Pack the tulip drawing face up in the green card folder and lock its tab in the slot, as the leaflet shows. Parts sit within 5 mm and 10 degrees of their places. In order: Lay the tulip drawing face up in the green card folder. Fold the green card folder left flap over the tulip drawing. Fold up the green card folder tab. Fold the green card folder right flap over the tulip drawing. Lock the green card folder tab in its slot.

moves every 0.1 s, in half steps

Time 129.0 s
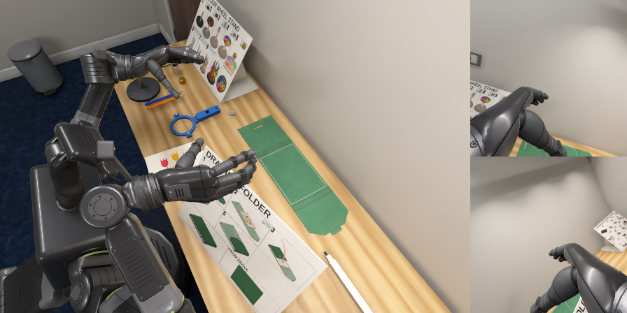C557 R491609324551525582585476454096t515488623i521606624m504606625r487607622l472604602e474650241 L465622391583543465449535422096t515512623i521394624m504394625r487393622l472396602e386657447

R498498499 L498498499
R497496498 L498500499
R497492498
R494486498e500492503 Le493498503
R494482498e499488502 L497498500e489494502
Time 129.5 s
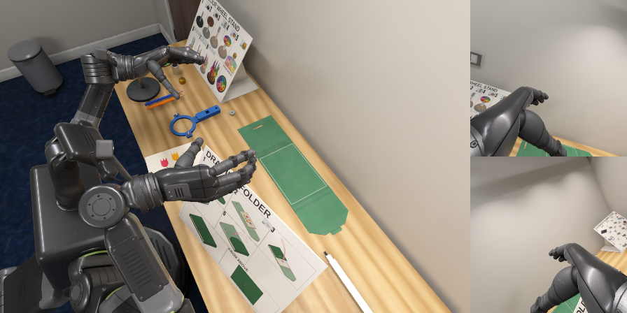C557 R491608323551525582586477454096t515488623i521606624m504606625r487607622l472604602e474650242 L465623391583543465449535422096t515512623i521394624m504394625r487393622l472396602e385657447

R494478498501500498500e497482498 L497498500e486490502
R496476499e495482497 Le488492504
R496470499e492474497 Le483486503
R498470499e492474497 L500504500e482488505
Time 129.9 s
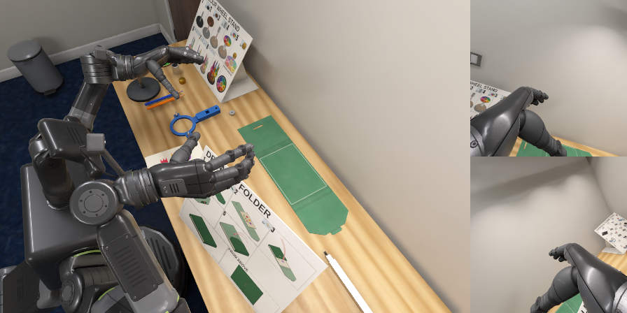C557 R490603323551525582585476454096t515488623i521606624m504606625r487607622l472604602e473645241 L465623391583543465449535422096t515512623i521394624m504394625r487393622l472396602e382654447

R497462498e489466495 Le479482502
R497464498e490466493 Le479482502
R497460500e490462493 Le476478503
R497458500e487460494 Le474476502
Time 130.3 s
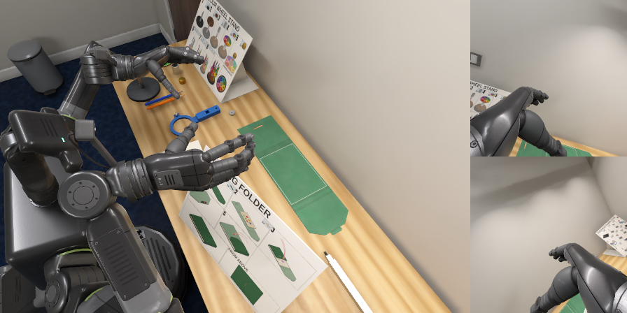C557 R489596323551525582585476454096t515488623i521606624m504606625r487607622l472604602e470638240 L465622391583543465449535422096t515512623i521394624m504394625r487393622l472396602e378650448

R498456499e488462496 Le477478501
R501454498e490462500 Le481482499
R500450500e490456498 Le478478499
R497452500e486454495 Le476474500
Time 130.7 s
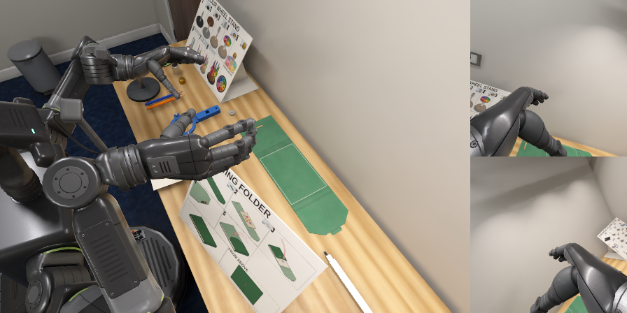C557 R490586323551525582585476454096t515488623i521606624m504606625r487607622l472604602e468629239 L465622391583543465449535422096t515512623i521394624m504394625r487393622l472396602e373645448

R496454499e488458496 Le478476499
R498458499e490462498 Le481478499
R500460500e492464497 Le484480498
R500458500e491460496 Le482476497
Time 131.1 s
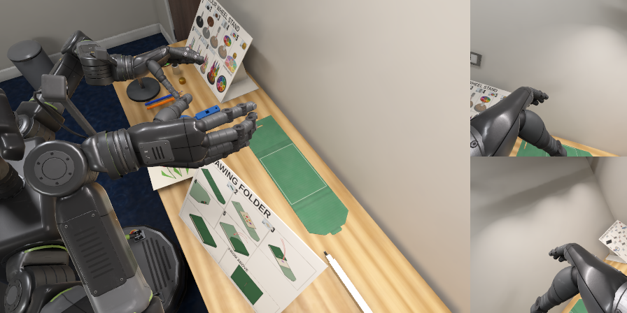C557 R490577323551525582585476454096t515488623i521606624m504606625r487607622l472604602e465621239 L465623391583543465449535422096t515512623i521394624m504394625r487393622l472396602e369641447

R498454499e488456496 Le481474496
R498458499e491460496 Le482476497
R500458500e492460497 L496498499e482474497
R500458500e491458496 Le482472497
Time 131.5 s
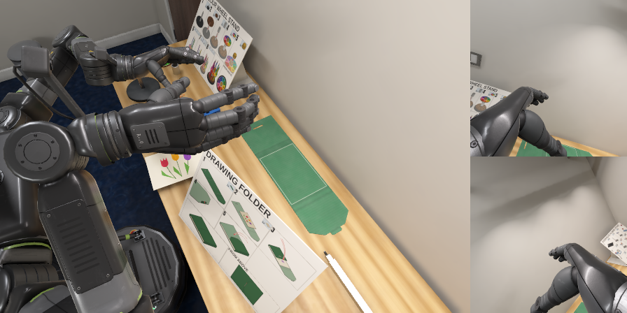C557 R490568323551525582585476454096t515488623i521606624m504606625r487607622l472604602e463612238 L465622391583543465449535422096t515512623i521394624m504394625r487393622l472396602e365636447

R500462500e492460497 L498498499e485474497
R498464499e493462495 L498498499e488476496
R498466499e495466497 Le490478498
R498470499e496472499 Le491482499
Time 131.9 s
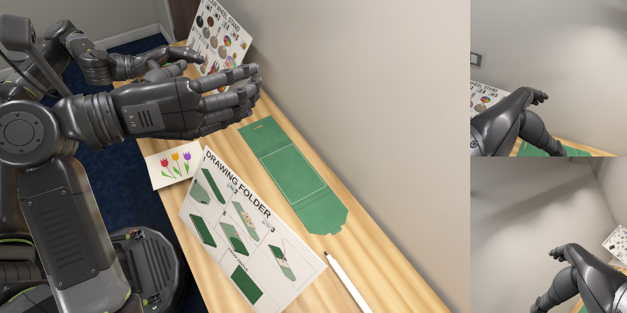C557 R490561323551525582585476454096t515488623i521606624m504606625r487607622l472604602e462604237 L465622391583543465449535422096t515512623i521394624m504394625r487393622l472396602e362630446

R500476500e497478500 Le494486498
R500478500e499480502 L498496499e494488498
R500480500e499484502 Le496488499
R498486499e498486503 L498496499
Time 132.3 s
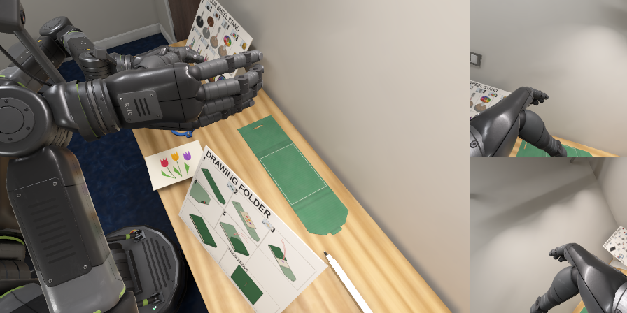C557 R490557324551525582585476454096t515488623i521606624m504606625r487607622l472604602e462600237 L465622391583543465449535422096t515512623i521394624m504394625r487393622l472396602e361628446

R498490499e499492504
R498492499500500500500e500496503
hold
hold
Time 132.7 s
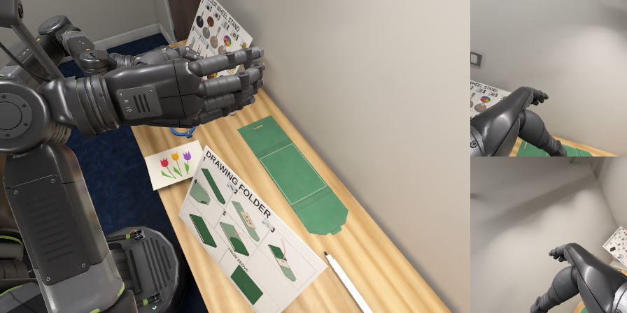C557 R491556324551525582585476454096t515488623i521606624m504606625r487607622l472604602e462600237 L465622391583543465449535422096t515512623i521394624m504394625r487393622l472396602e361627446

hold
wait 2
Lr500501500
Li501500500m501500500r500518501l500505503
Li502500500r501547490l503533506
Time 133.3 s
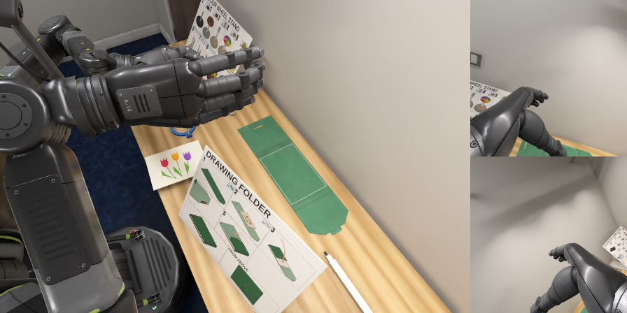C557 R491556324551525582585476454096t515488623i521606624m504606625r487607622l472604602e462600237 L465622391583543465449535422096t515512623i522395624m504394625r487404623l472399604e361627446

Lm502500500r502563461l507560489
Li502500500r502545449l507558460
Lr501518457l502530454
Lr501502480l501506469
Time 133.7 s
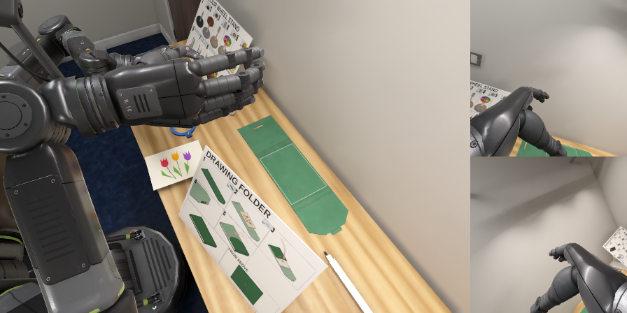C557 R491556324551525582585476454096t515488623i521606624m504606625r487607622l472604602e462600237 L465622391583543465449535422096t515512623i524395624m506394625r489459570l478462566e361627446

Ll501499491
Lr500500498l501500498
L500498497l501500498
L501496491501504498500r500500499
L507496483502508494500l500500498
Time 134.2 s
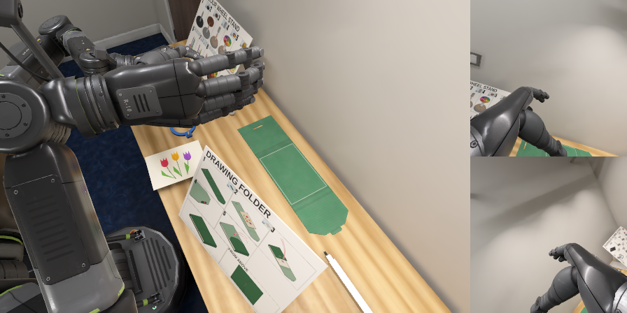C557 R491556324551525582585476454096t515488623i521606624m504606625r487607622l472604602e462600237 L465622390583543464448536422096t515512623i524395624m506394625r490459567l479461561e361627445

L511494474504514491500
L514494463505518489500e511506498
L516494453508524486500e516506494
L517498441510528485500e522508493
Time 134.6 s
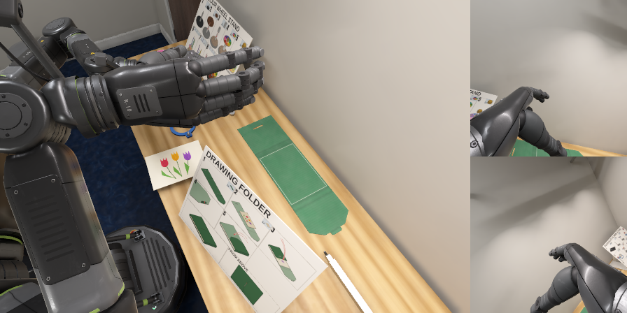C557 R491556324551525582585476454096t515488623i521606624m504606625r487607622l472604602e462600237 L468621385581539457443541429096t515512623i524395624m506394625r490460566l479461560e364629445

L514502432512534484500e523512492
L509506421513540482500e523514492
L502514411515544482500e527516490
L493526402520548482500e532520486
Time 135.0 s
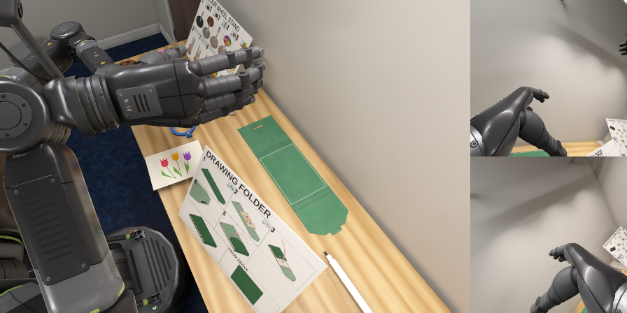C557 R491556324551525582585476454096t515488623i521606624m504606625r487607622l472604602e462600237 L471623367571535438432556453096t515512623i524395624m506394625r490460566l479461560e369631443

L484538398523552485500e528522488
L472550394526556484500e530522485
L456564388530562485500e534522483
L437574385535568485500e539520479
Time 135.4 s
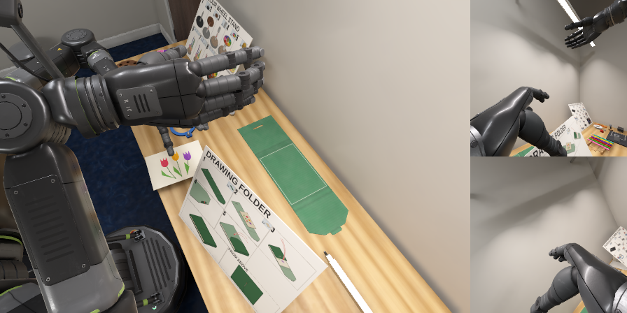C557 R491556324551525582585476454096t515488623i521606624m504606625r487607622l472604602e462600237 L465633344547542422428569493096t515512623i524395624m506394625r490460566l479461560e376635440

L417578385538572488500
L395582392542576486500
L377586404546578486500e544506472
L366594423554580486500e546500469
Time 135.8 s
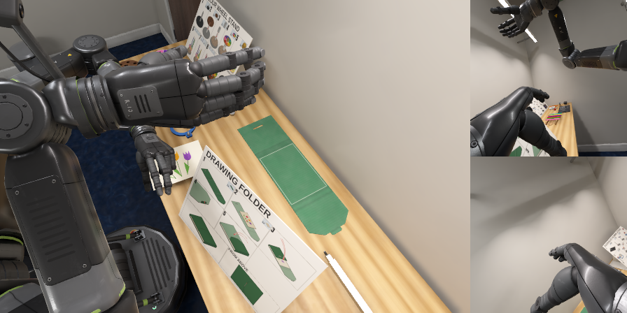C557 R491556324551525582585477454096t515488623i521606624m504606625r487607622l472604602e462600237 L448649324514559421442570542096t515512623i524395624m506394625r490460566l479461560e384638435

L369602449559578485500e547492467
L377604477565576484500e549488466
L397604508568566484500e545490463
L418604533571560482500e544486465
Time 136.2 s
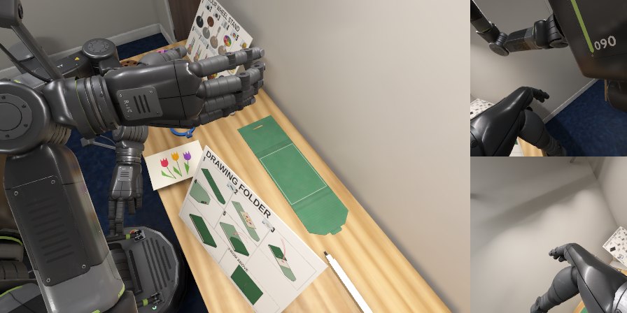C557 R491556323551525582585477454096t515488623i521606624m504606625r487607622l472604602e462600237 L419674317485590460489539591096t515512623i524395624m506394625r490460566l479461560e394636429

L443594550570552481500e540484467
L466578562568544480500e538484463
L483564569567538478500e535486464
L499548570563530476500e531486466
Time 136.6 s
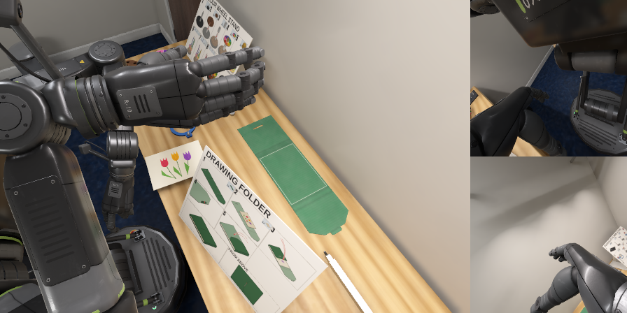C557 R491556323551525582585477454096t515488623i521606624m504606625r487607622l472604602e462600237 L411692330493599511523491597096t515512623i524395624m506394625r490460566l479461560e401634422

L512536567557524474500e529488466
L518522561552520475500e525488471
L521512554545516478500e521490473
L522502545539512479500e519490477
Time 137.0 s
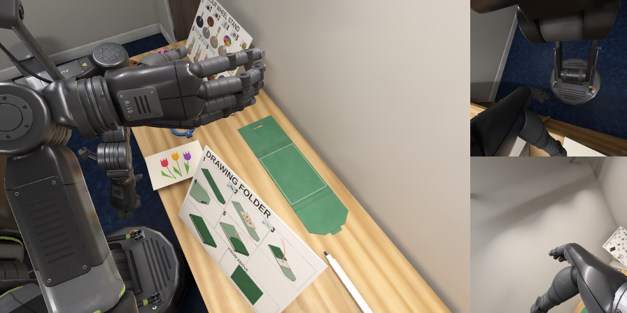C557 R491556323551525582585477454096t515488623i521606624m504606625r487607622l472604602e462600237 L415698345513588546532452582096t515512623i524395624m506394625r490460566l479461560e406632416

L522498535531508480500e515492479
L516496526523506485500e512496484
L511494520518504488500e509496487
L505496513510502492500
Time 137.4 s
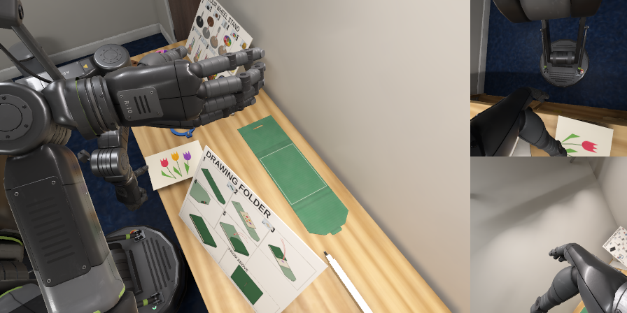C557 R491556323551525582585477454096t515488623i521606624m504606625r487607622l472604602e462600237 L420697351524576561529435570096t515512623i524395624m506394625r490460566l479461560e409631413

hold
L499498502
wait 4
L496496502
hold
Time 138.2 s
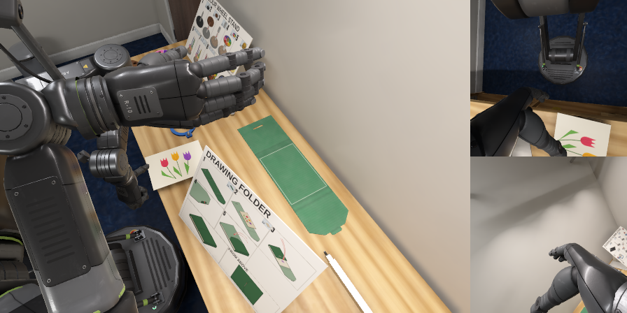C557 R491556323551525582585477454096t515488623i521606624m504606625r487607622l472604602e462600237 L420697352526574562528433569096t515512623i524395624m506394625r490460566l479461560e409630413

hold
hold
L499508502t500495501i500508501m500505500
L499516504t500490501i500514501m500511500
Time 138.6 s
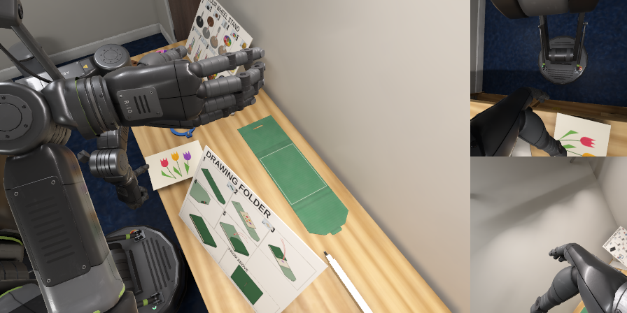C557 R491556323551525582585477454096t515488623i521606624m504606625r487607622l472604602e462600237 L420698352526574562528433569096t515509624i524400625m506397625r490460566l479461560e409630413

L501520506t500489501i500514501m500512500
L501520508t500487500i500511500m500512500
L501522508500502500500t500488500i500511500m500512500
L503524507t500487500i500510500m500512500
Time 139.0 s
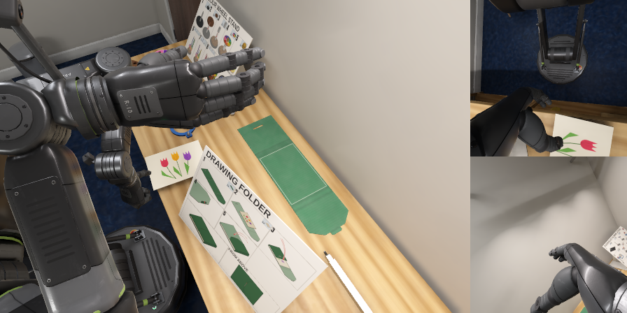C557 R491556323551525582585477454096t515488623i521606624m504606625r487607622l472604602e462600237 L421702353526574562529433569065t515494624i524416626m506413625r490460566l479461560e408633413

L503524507t500494500i500504500m500510500
L504524508t500495500i500503500m500505500
L503524507t500501500i500501500m501500500
L503524507t500489499i499507499m500504499r500500499l500500499
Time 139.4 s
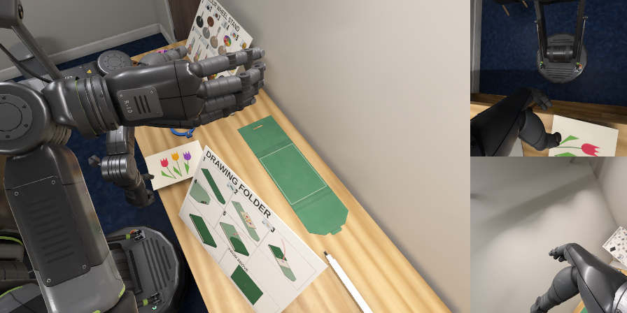C557 R491556323551525582585477454096t515488623i521606624m504606625r487607622l472604602e462600237 L422708354526574562529433569055t515489624i524420626m506419625r490460566l479461560e408636414

L503520507t500499500i500501500m500501500l501500500
L503518507t500492500i500504500m500505500
L501516506t500502500i500498500m500499500
L501514506m500499500r500500501
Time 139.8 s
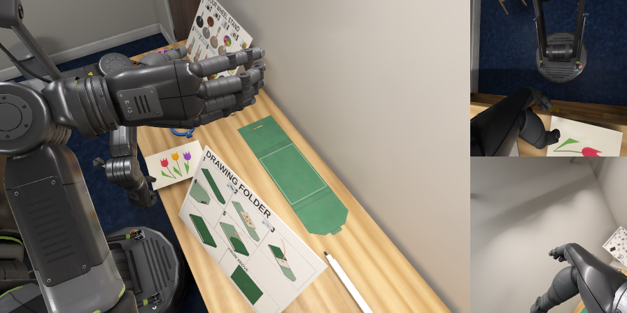C557 R491556323551525582585477454096t515488623i521606624m504606625r487607622l472604602e462600237 L423712356526574562529433569046t515483624i524423625m506422625r490460566l479461560e407639414

L504508515
L509504526t500502500
L511500530
L510498531
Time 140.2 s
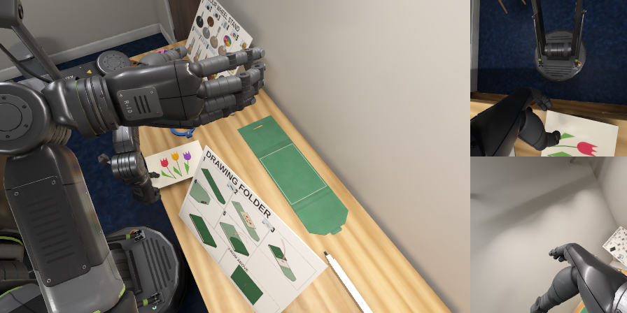C557 R491556323551525582585477454096t515488623i521606624m504606625r487607622l472604602e462600237 L425713360526574562529433569050t515485624i523421625m506421625r490460566l479461560e405639417

L511498530
L511500530
L508504520
L502508511
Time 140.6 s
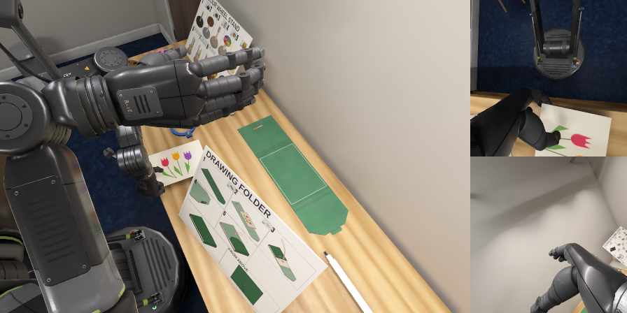C557 R491556323551525582585477454096t515488623i521606624m504606625r487607622l472604602e462600237 L427713365526575561529433569049t515486624i523422625m506422625r490460566l479461560e402638421

L499506504
Li500498501
hold
Lm500497501
Li501497500
Lt500498500i501501500m500500501
L501502506t500495500i501505500m500504501
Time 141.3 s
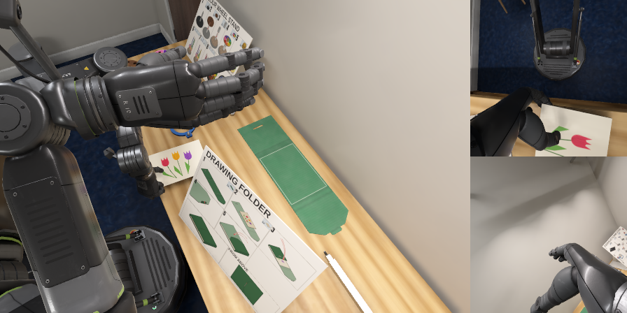C557 R491556323551525582585477454096t515488623i521606624m504606625r487607622l472604602e462600237 L427713365526575561529434569048t515485624i523423625m506422625r490460566l479461560e401639421

L501500506i500505500
L503498507t500496500i500505500m500504500e504490498
L503496507t500496500i500506500m500505500
Lm500505500
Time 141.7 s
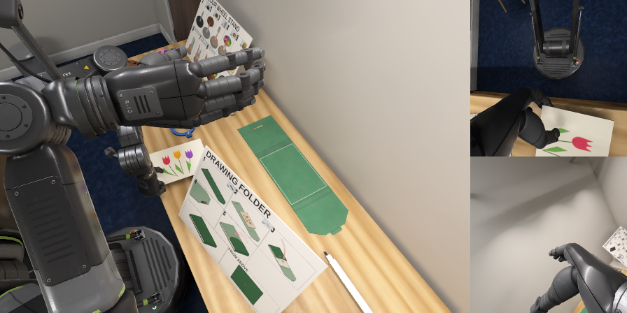C557 R491556323551525582585477454096t515488623i521606624m504606625r487607622l472604602e462600237 L428713366526575561529433569037t515480624i524429626m506427625r490460566l479461560e402637421

Lt500496500i500506500m500505500
Lt500496500i500506500m500505500
Lt500496500i500506500m500505500
Lt500496500i500506500m500505500
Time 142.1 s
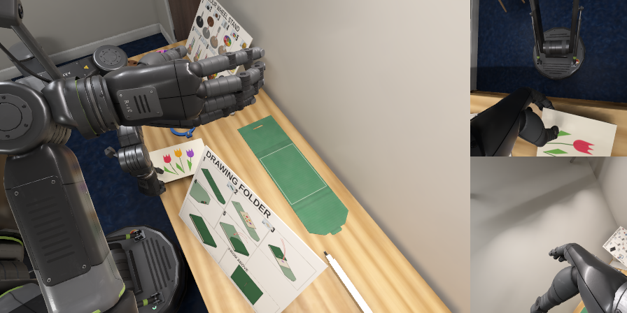C557 R491556323551525582585477454096t515488623i521606624m504606625r487607622l472604602e462600237 L428713366526574562529433569026t515476624i524436626m506434625r490460566l479461560e402637421

Lt500496500i500506500m500505500
Lt500496500i500506500m500505500
Lt500496500i499507500m500505500
Lt500496500i499507500m500505500
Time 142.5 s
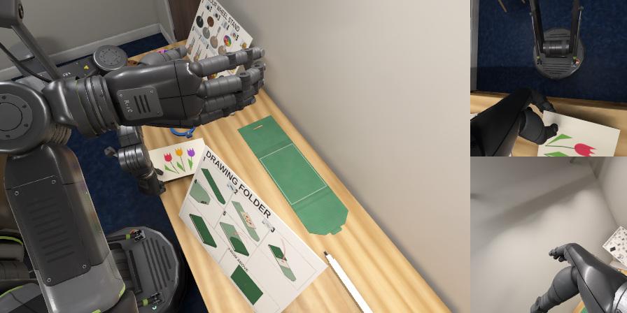C557 R491556323551525582585477454096t515488623i521606624m504606625r487607622l472604602e462600237 L428713366526574562529433569015t516471624i524443626m506440626r490460566l479461560e402637421

Lt500496500i500507499m500505500
Lt499495500i500505499m500506500
Lt499500500i500502499m500506500
Lt500498499i499503499m500501499
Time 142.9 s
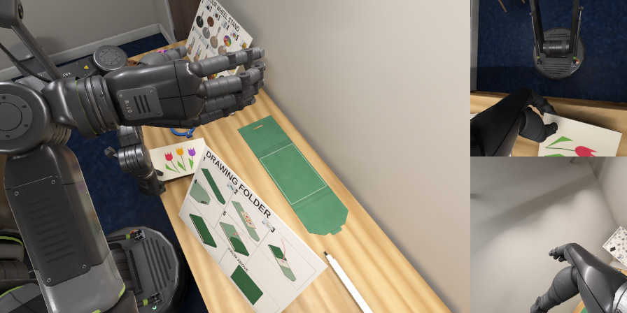C557 R491556323551525582585477454096t515488623i521606624m504606625r487607622l472604602e462600237 L428713366526574562529433569008t515469625i525447626m506447626r490460566l479461560e402637421

L499496502t501491498i498506498m500502498r500500499l500500499
L499480502503500500500t502483495i498509497m499505496r500500497l500500497
L497458500504500498500t502478493i497511496m499508496
L497434498508500496500r500500497l501500497
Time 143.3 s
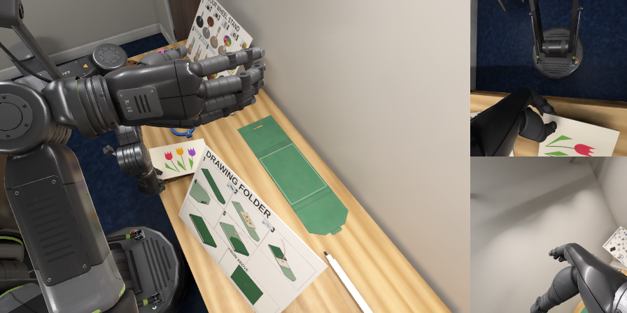C557 R491556323551525582585477454096t515488623i521606624m504606625r487607622l472604602e462600237 L428709366527573563529432567003t515466624i524449625m506448624r490460564l479461557e402635421

L498418499511500495500i497511496r500500497l501499497
L498408499511500495500m500507497r500500497
L497406500511500495500t503483494i497510496m500508496r500500497l500500498
L497408500511500495500r500500497l500500498e506434485
